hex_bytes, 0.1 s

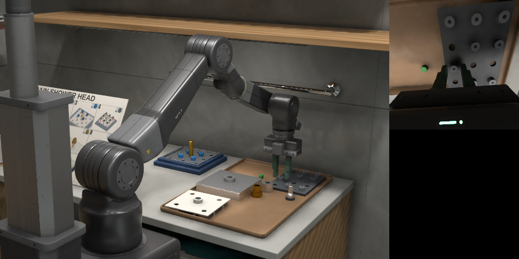R 282 643 1759, 0 100 0, 85 0 -53, 28. Base. Camera 677, 0 27 96, 100 -1 0

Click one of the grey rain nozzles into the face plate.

7FE802805800800800BE6800800800
